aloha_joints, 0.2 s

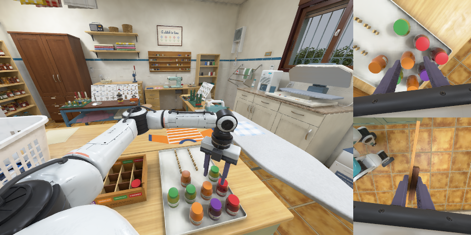R joints 147 64 -119 118 121 -101 4, 339 -300 296, 0 -1 -100, 73 -69 1, 19. L joints 88 42 -85 96 89 -94 66, 484 202 119, -1 0 -100, 21 -98 0, 58. Torso joints 392. Base. Head 46 25. Camera 135 66 544, 63 65 -42, 72 -70 0
[1.535, 0.728, -1.486, 1.674, 1.558, -1.641, 1.154, 0.46, 2.571, 1.123, -2.069, 2.056, 2.115, -1.768, 0.065, 0.15, 0.392, 0.000, 0.000, 0.000, 0.798, 0.429]

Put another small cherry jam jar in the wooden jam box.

[1.534, 0.623, -1.484, 1.545, 1.538, -1.633, 1.126, 0.46, 2.572, 1.122, -2.068, 2.056, 2.118, -1.768, 0.066, 0.00, 0.392, 0.000, 0.000, 0.000, 0.795, 0.430]
